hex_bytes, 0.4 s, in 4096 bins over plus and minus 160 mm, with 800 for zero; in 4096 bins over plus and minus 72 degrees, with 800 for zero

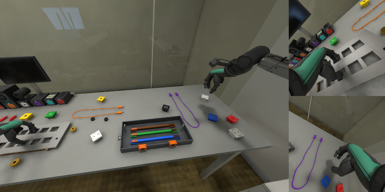R 349 291 438, -1 100 1, 10 -1 100, 33, tips 15 23 125, 24 71 125, 7 71 125, -10 40 66, -21 39 60. L -603 454 265, 0 100 4, 13 4 -99, 44, tips 15 -17 125, 24 -76 126, 6 -76 125, -10 -40 66, -21 -40 59. Base. Head 5 29. Camera 1281, -1 61 79, 100 1 0

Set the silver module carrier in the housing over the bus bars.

800800800800800800A7B8008008008008008008008008008008008008008008007FE80082D8008008008E27FE7EB80080080C80080080C800800800800800800800800800800800800
